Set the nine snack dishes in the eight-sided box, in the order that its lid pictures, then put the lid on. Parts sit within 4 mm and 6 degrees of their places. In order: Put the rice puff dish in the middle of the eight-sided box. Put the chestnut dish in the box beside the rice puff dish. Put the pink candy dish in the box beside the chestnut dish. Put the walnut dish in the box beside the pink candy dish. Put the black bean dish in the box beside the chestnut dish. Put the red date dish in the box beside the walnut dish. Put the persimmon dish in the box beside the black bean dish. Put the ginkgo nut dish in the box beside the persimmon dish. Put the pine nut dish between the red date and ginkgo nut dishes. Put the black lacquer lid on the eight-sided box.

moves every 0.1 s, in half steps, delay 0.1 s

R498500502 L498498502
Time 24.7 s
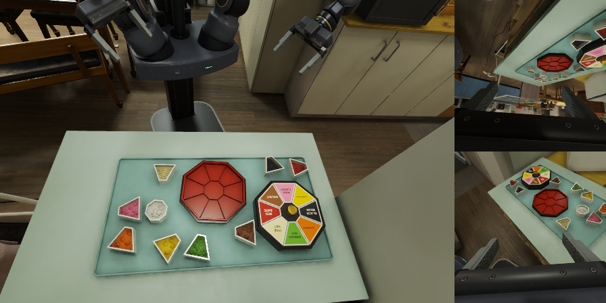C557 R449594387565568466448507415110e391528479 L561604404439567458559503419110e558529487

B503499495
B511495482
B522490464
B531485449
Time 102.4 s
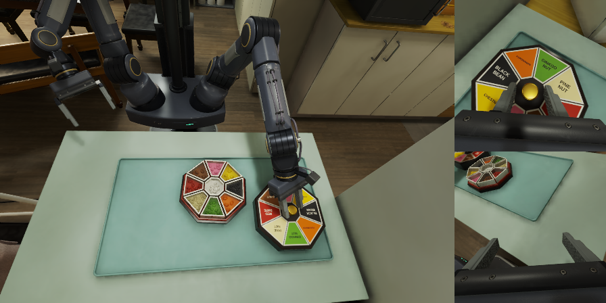C557 R411644367550568446422507437110e387579472 L570661301534578447416500446048e534584402

L498506502
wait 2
L500498502500500500460
L500498502500500500460
L500498502500500500460
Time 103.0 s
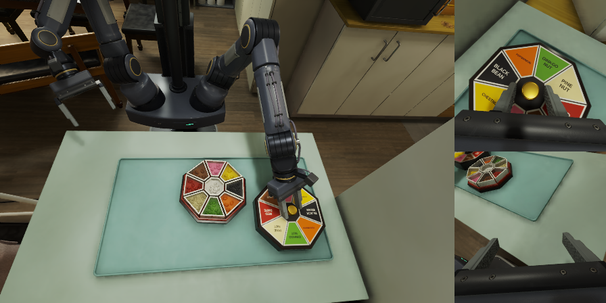C557 R411644367550568446422507437110e387579472 L570662301534578447416500446048e534585401

hold
L498498500500500500467
hold
L500492500
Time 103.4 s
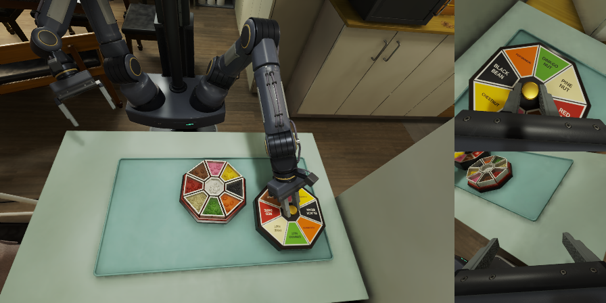C557 R411644367550568446422507437110e387579472 L570662301534578448416500446029e534585401

L500468502
L498442502
L485430507498502498500
L467436513
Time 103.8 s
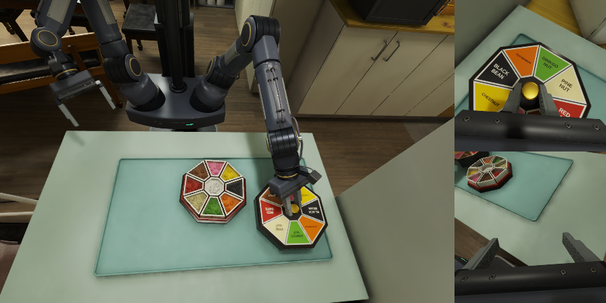C557 R411645366550568446422507437110e387579472 L570658300534578448416500446029e534584403

L439456519
L418478525500502500500
L400492531
L395496535500504500500
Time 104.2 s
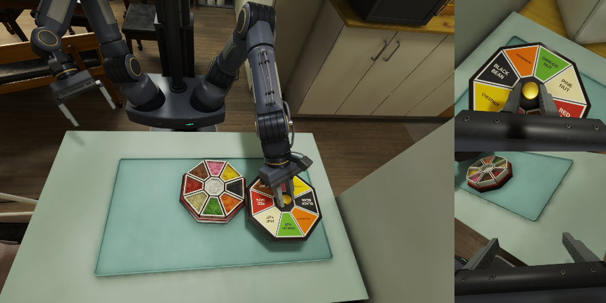C557 R411645367550568446422507437110e387579472 L558647304534578447415500447029e530579410

L389498536
L391498536500502502500
L390500534500504502500
L392500533
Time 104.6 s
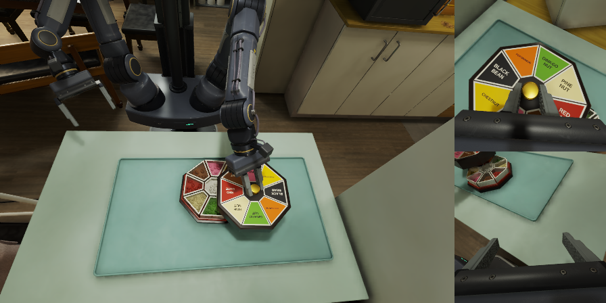C557 R411645367550568446422507437110e387579472 L535647311532578446414500448029e522575416

L402498531500504500500
L416500527e481496508
L440506521
L461512515
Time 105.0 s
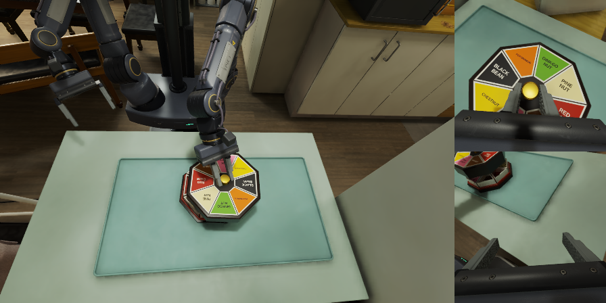C557 R411645366550568446422507437110e387579472 L516647316531578445413500451029e516573419

L481508508
hold
hold
hold
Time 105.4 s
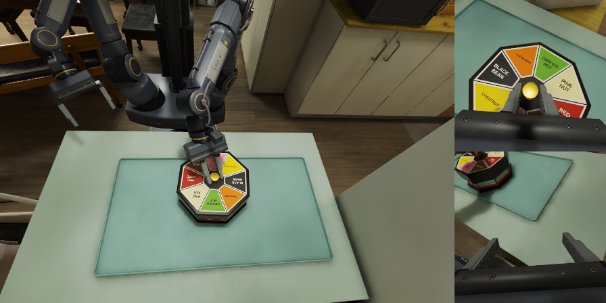C557 R411645367550568446422507437110e387579472 L509649319531578445413500451029e514573419

hold
hold
hold
L502498502
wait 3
L502512502
L502528502
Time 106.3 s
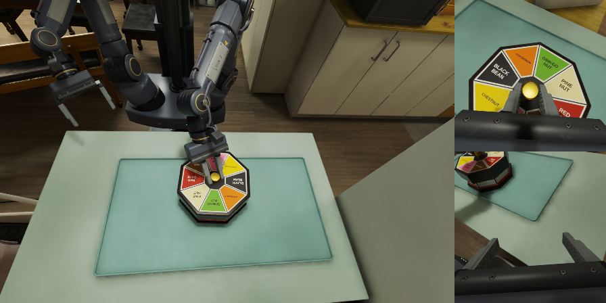C557 R411645367550568446422507437110e387579472 L509650319531578445413500451029e515573419

L502534502
L502530502502500500500
L500522502
L500516502
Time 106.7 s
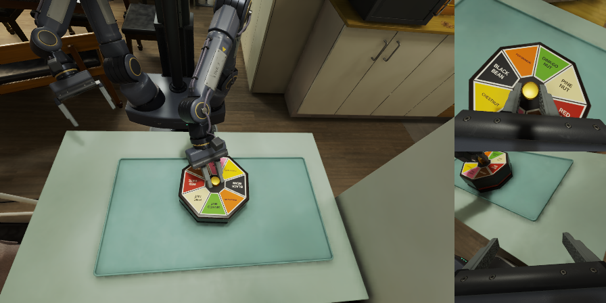C557 R411645367550568446422507437110e387579472 L510657319531578446413500451029e513574416

L500510502
L500506502498500500519
hold
hold
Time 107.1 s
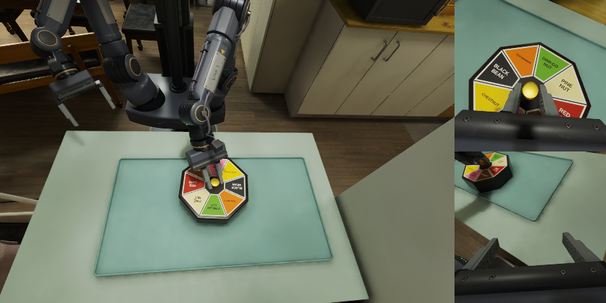C557 R411644367550568446422507437110e387579472 L510658319531578446413500451029e512574415

hold
hold
hold
hold
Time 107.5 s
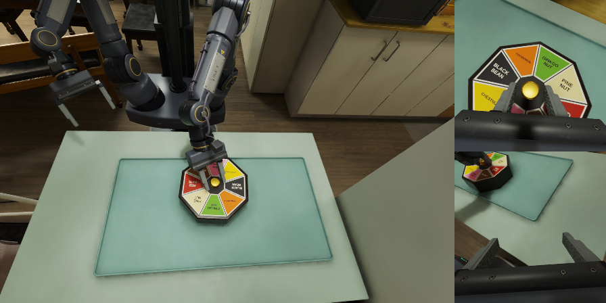C557 R411645367550568446422507437110e387579472 L510659319531578446413500451048e512574415

hold
L500474502500500500540
L501448506502500502540
L501438532506500503540
L503442558508500505540
